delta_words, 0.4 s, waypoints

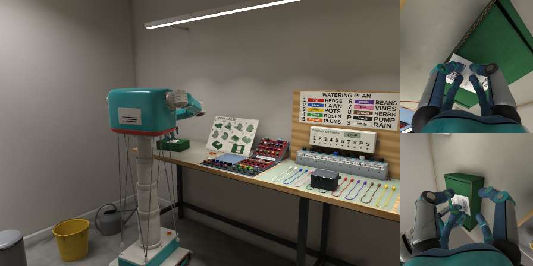R -220 455 2209, 35 72 60, -86 50 -10, 59, tips 0 -36 123, 37 0 124, 0 36 123, -37 0 123. L -261 511 2336, 1 100 0, -83 1 56, 21, tips 0 17 124, 17 0 123, 0 -17 123, -17 0 123. Base. Camera 1454, 0 20 98, 100 2 0

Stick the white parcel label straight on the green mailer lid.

R right 0 open 1t500500500i500500500m500500500r500500500 L right 5 up 2 away 2 ccw 1 open 8t500507500i506500500m500494500r493500500 B500500500
